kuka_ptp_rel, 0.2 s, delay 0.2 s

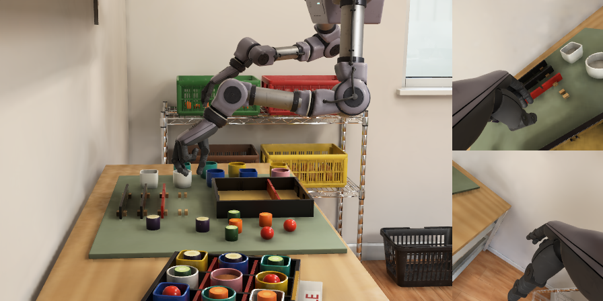R joints -35 45 130 16 -54 34, 340 -380 190, 0 0 -100, 100 0 0, 96, tips 15 -12 123, 26 105 124, 5 106 125, -16 106 122, -40 102 103. L joints -4 11 103 10 -63 3, 457 331 107, -2 1 -100, -100 0 2, 19, tips 15 -30 125, 22 -64 126, 5 -64 125, -11 -40 66, -27 -38 60. Torso joints 732. Base. Camera 482 1916 478, -7 -98 -20, -100 7 0

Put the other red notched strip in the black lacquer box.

R: PTP_REL {A1 0.04, A2 -0.09, A3 0.00, A4 0.00, A5 -0.04, A6 -0.09}
L: PTP_REL {A1 4.20, A2 -1.05, A3 -8.80, A4 -0.39, A5 5.05, A6 -1.05}
